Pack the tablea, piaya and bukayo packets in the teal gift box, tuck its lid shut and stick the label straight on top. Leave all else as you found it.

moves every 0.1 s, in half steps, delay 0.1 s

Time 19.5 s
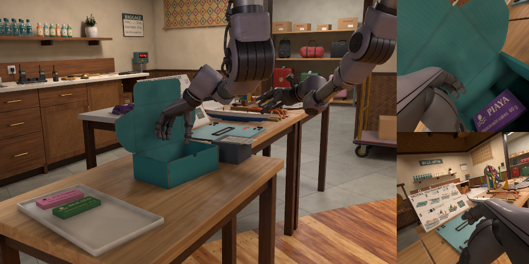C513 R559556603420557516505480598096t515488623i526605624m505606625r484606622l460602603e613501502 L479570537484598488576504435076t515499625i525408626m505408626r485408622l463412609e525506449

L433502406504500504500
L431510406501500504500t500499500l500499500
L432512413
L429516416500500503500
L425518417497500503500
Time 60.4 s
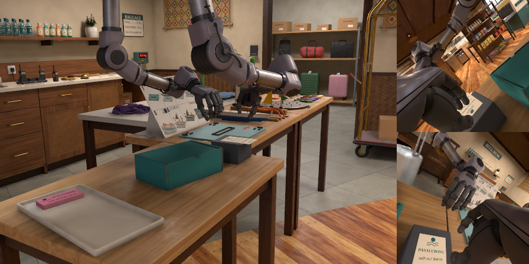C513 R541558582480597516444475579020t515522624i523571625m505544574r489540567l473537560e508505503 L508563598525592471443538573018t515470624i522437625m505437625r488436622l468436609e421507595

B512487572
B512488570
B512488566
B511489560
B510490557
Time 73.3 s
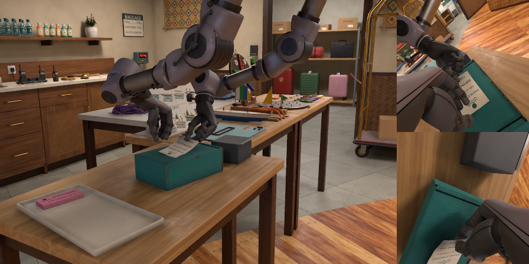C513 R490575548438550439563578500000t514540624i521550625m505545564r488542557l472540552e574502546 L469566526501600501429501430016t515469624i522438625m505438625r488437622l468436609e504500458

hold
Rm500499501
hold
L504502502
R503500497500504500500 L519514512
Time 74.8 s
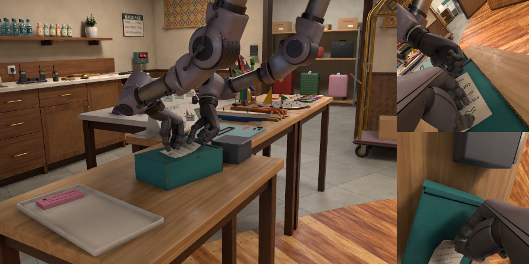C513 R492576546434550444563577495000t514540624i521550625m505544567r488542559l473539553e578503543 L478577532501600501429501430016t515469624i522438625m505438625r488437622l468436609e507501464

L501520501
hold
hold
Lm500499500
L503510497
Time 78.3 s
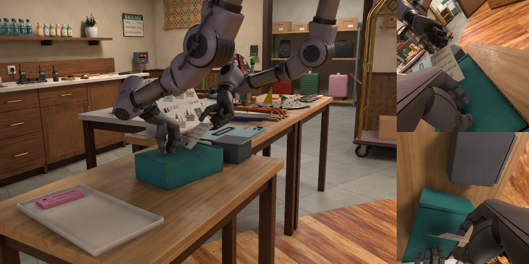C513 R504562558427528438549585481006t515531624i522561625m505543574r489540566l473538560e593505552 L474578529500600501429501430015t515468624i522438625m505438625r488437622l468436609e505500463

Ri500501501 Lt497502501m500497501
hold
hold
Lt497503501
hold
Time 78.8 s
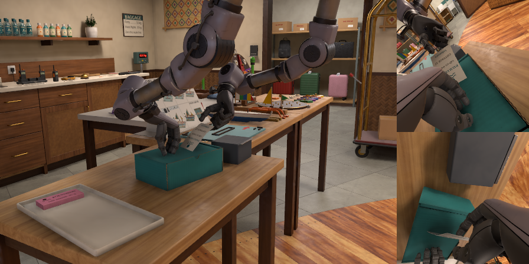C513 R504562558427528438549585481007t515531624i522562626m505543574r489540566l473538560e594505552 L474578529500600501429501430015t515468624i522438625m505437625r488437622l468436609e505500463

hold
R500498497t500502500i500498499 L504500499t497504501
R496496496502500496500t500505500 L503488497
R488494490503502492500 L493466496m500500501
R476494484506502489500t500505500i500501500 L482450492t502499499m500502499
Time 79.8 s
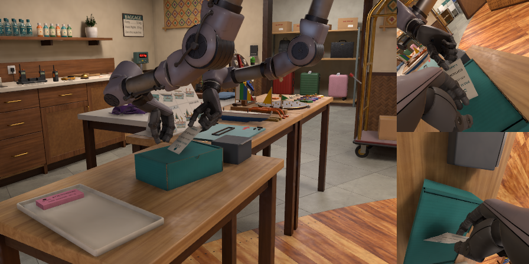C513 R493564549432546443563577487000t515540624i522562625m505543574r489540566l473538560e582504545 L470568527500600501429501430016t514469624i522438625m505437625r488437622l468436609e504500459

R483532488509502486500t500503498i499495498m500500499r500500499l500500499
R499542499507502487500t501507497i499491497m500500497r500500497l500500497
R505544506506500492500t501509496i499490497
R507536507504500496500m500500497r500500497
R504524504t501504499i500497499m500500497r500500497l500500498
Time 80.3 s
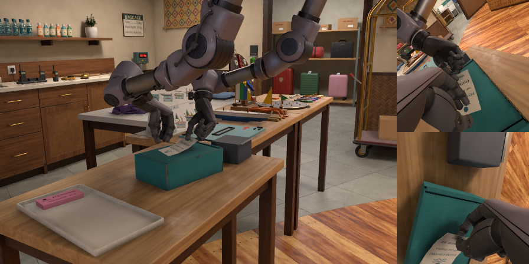C513 R491574547437557447571570492000t515545622i521556624m505544571r489540563l473538557e573502544 L470568527501600501429501430016t515469624i522438625m505437625r488437622l468436609e504500459

R503516503i500496499m500500497l500500498
R503510503t501504499m500500497r500500497l500500498
Rt501505498i500495498m500500497r500501497l500500498
Rt501504499i500496499m500500497l500501498
Rm500500497r500501497l500501498
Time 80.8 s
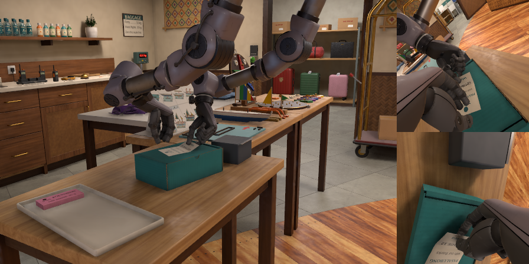C513 R491577548437557448571570492000t515545623i521556624m505544566r488541559l473538554e573502545 L470568527501600501429501430016t515469624i522438625m505437625r488437622l468436609e504500459

Rm500500497r500501498l500501498
R500498500t501501500i500499500m500501498
R500488500500496500500m500501500r500501500 L501502501
R499480501500490500500m500500502r500500502l500500501 L503502503
R497478503500484500500 L507502507
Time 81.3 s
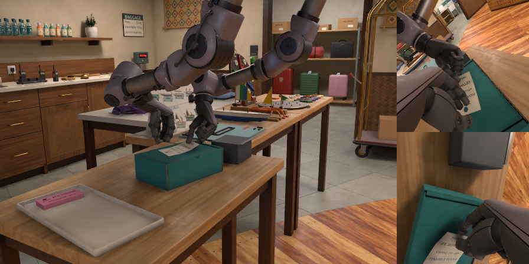C513 R491575548438557446571570494000t515544623i521556625m505544564r488542557l472539552e573502545 L470568527501600501429501430016t515469624i522438625m505437625r488437622l468436609e504500459

R497482503500478500500t500502499i500498499m500500502 L510502510
R498492504499476501500r500500501l500500501 L514506512
R497502503497478503500 L517510515
R498514504499486501500 L518516516
R499522501500494500500t501502500 L515520516
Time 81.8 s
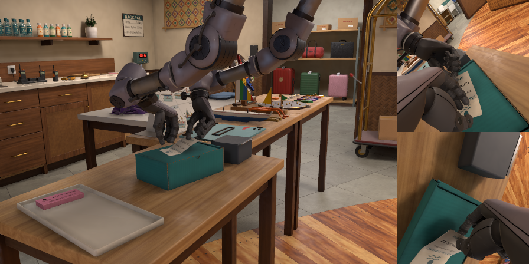C513 R491573548449556435570571506000t515545623i521556624m505544566r488542559l473539554e569500548 L474570530501600501429501430016t515469624i522438625m505437625r488437622l468436609e506501461

R500520500 L511520512
R500514500 L508516509
R500506500 L506508503
hold
L500502500
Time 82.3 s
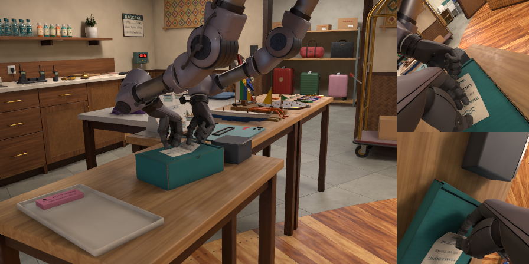C513 R491577548450556434570571507000t515545623i521556624m505544566r488542559l473539554e567498550 L476573533501600501429501430016t515469624i522438625m505437625r488437622l468436609e507500464

hold
hold
R497500503499496501500 L500504500
R494500505497492503500 L499508501
R494500508499492501500 L497510503
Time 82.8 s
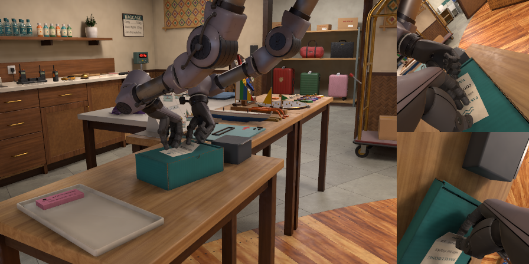C513 R490577548451555432569572509000t515545624i521556624m505544566r488542559l473539554e565497552 L476575533501600501429501430016t515469624i522438625m505437625r488437622l468436609e506500465

R494500505499492501500 L497508503
R496500504500494500500 L499506501
hold
hold
hold
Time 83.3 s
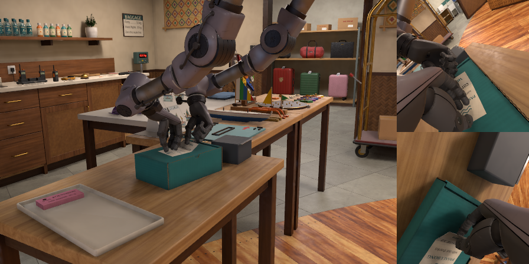C513 R489577549454555430569572511000t515545624i521556624m505544566r488542559l473539554e563496554 L476576533501600501429501430016t515469624i522438625m505437625r488437622l468436609e505499465

R500500500
hold
L492498494
L475494479500496500500
L463496466500494500500
L461506462
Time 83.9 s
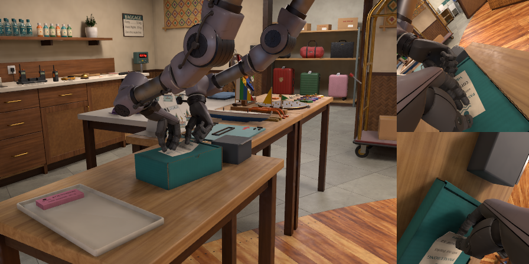C513 R490577549454555430569572511000t515545624i521556624m505544566r488542559l473539554e563496554 L472575530501600501430501429016t515469624i522438625m505437625r488437622l468436609e503499462

R500498500 L468514469
R499494499 L484518483
R497488497499500501500 L496516493
R497478497496500501500
R496470496
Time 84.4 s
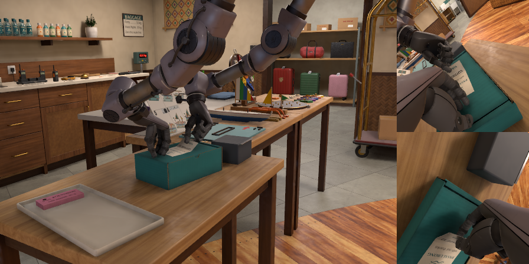C513 R489574549454554430568572511000t515545624i521556624m505544566r488542559l473539554e564496553 L467578525501600501431501428015t515468624i522438625m505437625r488437622l468436609e499498461

R493468493t501502499i500497499
R492464491499500501500
R493462493497500503500 Lt499501501
R496468493
R500482494499498501500i500498500
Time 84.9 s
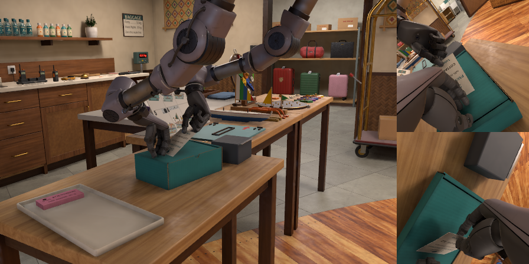C513 R487566547453552429567573509000t515545623i521556624m505544566r488542559l473539554e565498550 L467578525500600501431501428015t515468624i522438625m505437625r488437622l468436609e499498461

R503500500499496501500 Lt499502501
R508526506
R511540509i500498499 Lt499503501
R511542509
R510536507 Lt498503500
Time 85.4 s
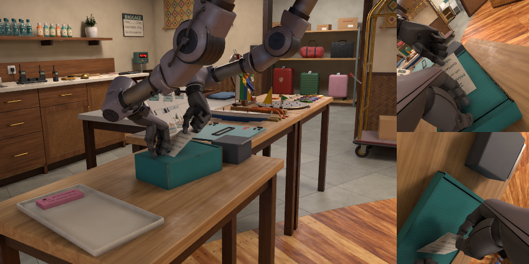C513 R488568547454551427567574510000t515544623i521555625m505544566r488542559l473539554e565497551 L467578525500600501431501428015t516467625i522438625m505437625r488437622l468436609e499498461

R505524506 L503508500t498504500
R501510501
hold
hold
Lt498504501
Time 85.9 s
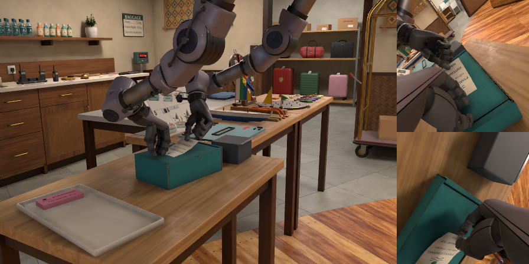C513 R490574548454551427567574510000t515544623i521556624m505544566r488542559l473539554e564496553 L467578525500600501431501428015t516468624i522438625m505438625r488437622l468436609e499498461

hold
R500502500 L504498499t497504501
R497504503 L507486496
R497504503501500499500 L515476505t499500500
R497508503 L525478521t501498500
R500510503501500499500 L536490535
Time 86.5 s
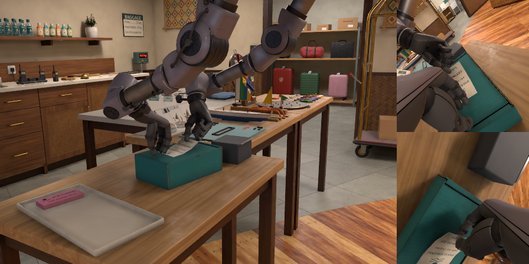C513 R489574548454552428567573510000t515544623i521556624m505544566r488542559l473539554e563496554 L468575525500600501431501428019t513472625i522438625m505438625r488437622l468436609e502499460

R500510503 L537504539t502498500
R500508500501500499500 L529508531
R500504500 L512506513
hold
hold
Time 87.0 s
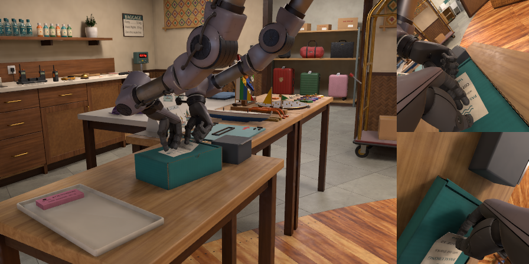C513 R489576549455553428568573511000t515545623i521556624m505544566r488542559l473539554e562495555 L476575533501600501431501428016t515469625i522438625m505438625r488437622l468436609e507500464

hold
L503508503
L504516504
L503516503
L500512500
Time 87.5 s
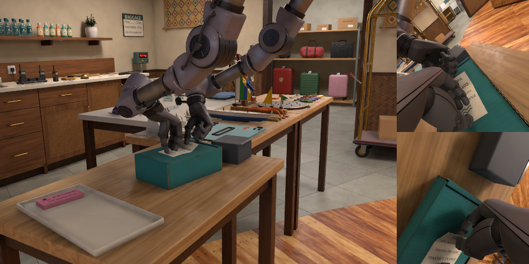C513 R489577549455553428568573511000t515545623i521556624m505544566r488542559l473539554e562495555 L476577533501600501431501428016t515469625i522438625m505438625r488437622l468436609e506500465

Ri500497499 L500508500
L501510499
L501510499
hold
Lt498500499
hold
Rt500502500i500498500 Lt497500500
R500498500t500501500i500499500 L501510499i500499500m500499501
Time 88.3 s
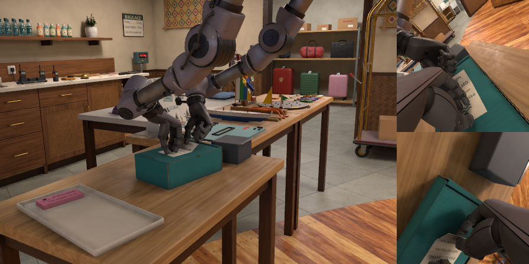C513 R489577549455553428568573511000t515544623i521556624m505544566r488542559l473539554e562495555 L476578533500600501431501428016t516469624i522438625m505438625r488437622l468436609e506500465

R497496500t500499500i500501500 L501512499t499498500i500501500r500503500l501503500
R497494500 Lt499494498i500503499m500501500r500505500l501505500
R499494501t500499500i500501500
R500496503t500498500i500501500
R503498506t500496500i500503500
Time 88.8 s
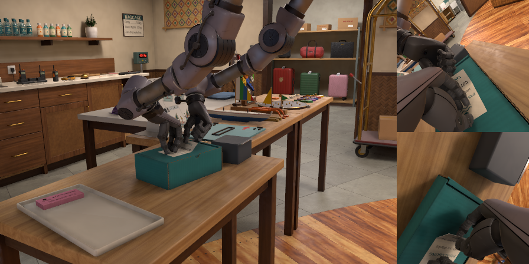C513 R488575549455553428568573511000t515543623i521558625m505544566r488542559l473539554e562495555 L476578533500600501431501428013t516468623i522441624m505438624r488442622l469441609e505499465

R507498507t500495500i500504499 L504512499
R510498510i500503499
R515500513t500498500 Lr500495500l499496500
R518500516
R518500516 Lt500497500i500501500l499496500
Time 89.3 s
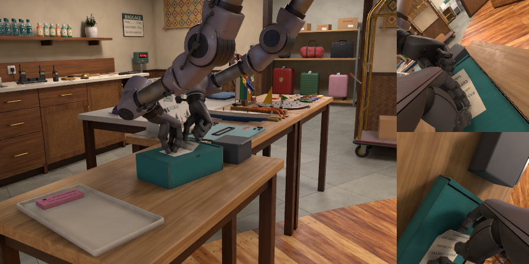C513 R489575550455553428568573511000t515538624i522564625m505544566r488542559l473539554e563495555 L476578534501600502431502428009t515464622i522441624m505439624r488441622l469441609e506499466

R518500516i500498499 Lt501497500i500502500
R514500515 Lt501496499m500501500
Ri500497499 Lt500507502i500497501m500499501
R505500506 Li500496502m500498502
Li500495502
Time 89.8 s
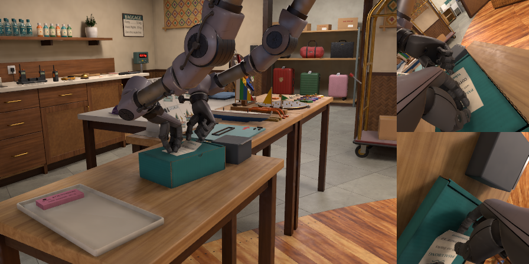C513 R492575552455552428568573510000t515539623i522563625m505544566r488542559l473539554e565496556 L476578534501600502431502428006t516461622i522441624m505439624r488437622l469437609e505499466

Ri500497499 Lt499505502m500498502
R500496500 L501514499t499505501i500495501
R495492494 L501514501t499505501
R490490493498500504500i500498499 Li501494501m500498502
R490486493496500507500 Lt498505501m500497502
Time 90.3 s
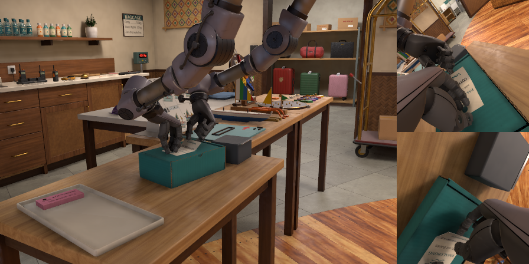C513 R491574552455553428568573511000t515539623i522561624m505544566r488542559l473539554e565496555 L476578534501600502430502428012t516467624i522439625m505439625r488437622l469437609e505499466

R490484493493500507500 L501514499m500496502
R492484494491500508500 Lt497505501i500494501
R497484497490500510500 Lt497506501m500495502
R500484500490500510500 Lt496506502
R503482500488498511500i499492498 L501514499i500495502
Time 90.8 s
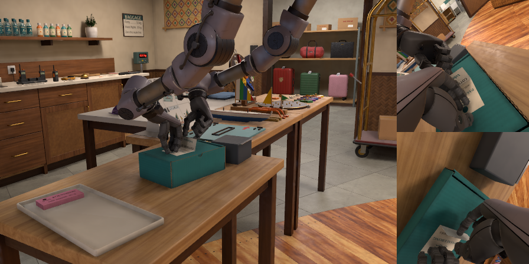C513 R489570550451545425562578506002t515539623i522566625m505544566r488542559l473539554e566497555 L476578534501600501431502428014t517467624i522437625m505439625r488437622l469437609e505499466

R504484504491500511500 Lt496507502m500494503
R507488510493500510500 Lt495508502
R511490509493500507500t500497500i500502501m500500502r500499502l500499501 Li500496501
R508494506t500494501i500504502m500499505r500499504l500499503
Rt500494501m500500505r500499505l500499504 Lt495507501m500495502
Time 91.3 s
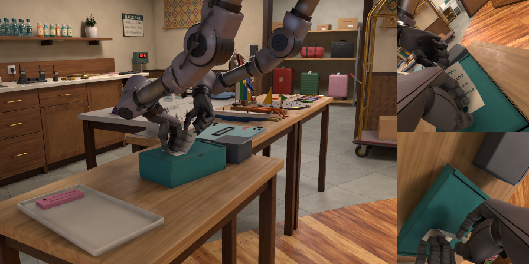C513 R490566551448534421555583499000t515538623i522559624m505544567r488541559l473539554e570498556 L476578534501600501431501428016t516468625i522436626m505438625r488437622l469437609e505499466

Ri500501501m500499505r500499504l500499504 Lt496506500i500498500
Rt500498500m500500503r500500503 Li500499500
Rm500500502r500500502l500500502 Li500500501
R506506503503500497500t500499500m500500501 L503518497i500501500
R510514507504500496500m500500501 L503520497t499502500
